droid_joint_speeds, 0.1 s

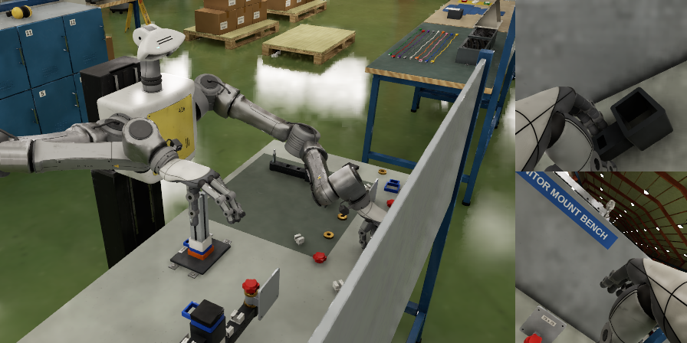R joints 73 110 -63 135 50 -49 70, 586 -409 345, 45 -6 -89, 89 1 45, 104, tips 9 -10 133, 25 112 135, 6 113 135, -11 113 131. L joints 67 24 -61 72 33 -80 76, 814 77 26, 0 0 -100, -96 -28 0, 46, tips 13 -19 134, 25 -82 135, 6 -82 135, -11 -82 131. Torso joints 621. Base. Camera 1091 -1094 940, -44 75 -50, 86 51 1

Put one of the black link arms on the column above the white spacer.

[0.00, 0.00, 0.00, 0.00, 0.00, 0.00, 0.00, 0.00, 0.000, 0.000, 0.000, 0.000, 0.000, 0.000, 0.000, 0.000, 0.000, 0.000, 0.000, 0.000, 0.00, 0.00, 0.00, 0.00, 0.00, 0.00, 0.00, 0.57, -0.001, -0.015, 0.000, 0.000, 0.014, 0.000, 0.000, 0.010, 0.000, 0.000, 0.015, 0.000, 0.000, 0.000, 0.000, 0.00]
